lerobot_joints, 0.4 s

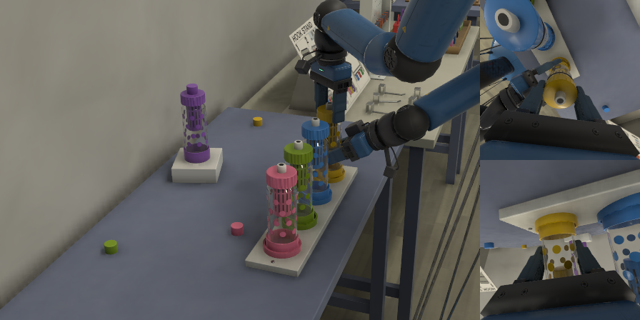R joints -29 -20 81 -76 -30 94, 421 -151 71, 85 -9 -52, 10 100 -1, 58. L joints -47 24 72 0 -95 -81, 420 -151 179, 0 -1 -100, 78 -62 1, 57. Torso joints 841. Base. Camera 2 1284 793, 37 -82 -44, -92 -39 -4
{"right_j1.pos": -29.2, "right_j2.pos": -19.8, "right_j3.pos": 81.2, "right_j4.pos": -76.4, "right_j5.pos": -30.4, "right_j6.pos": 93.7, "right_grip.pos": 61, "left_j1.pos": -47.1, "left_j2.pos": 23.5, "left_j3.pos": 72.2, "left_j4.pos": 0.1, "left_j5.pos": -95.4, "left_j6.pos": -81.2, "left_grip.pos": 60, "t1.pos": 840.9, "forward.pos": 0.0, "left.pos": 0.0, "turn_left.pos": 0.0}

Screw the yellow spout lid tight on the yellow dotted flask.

{"right_j1.pos": -28.7, "right_j2.pos": -19.8, "right_j3.pos": 81.0, "right_j4.pos": -77.3, "right_j5.pos": -29.7, "right_j6.pos": 94.7, "right_grip.pos": 51, "left_j1.pos": -47.1, "left_j2.pos": 23.9, "left_j3.pos": 71.6, "left_j4.pos": 0.0, "left_j5.pos": -95.7, "left_j6.pos": -123.7, "left_grip.pos": 52, "t1.pos": 840.9, "forward.pos": 0.1, "left.pos": 0.1, "turn_left.pos": 0.0}
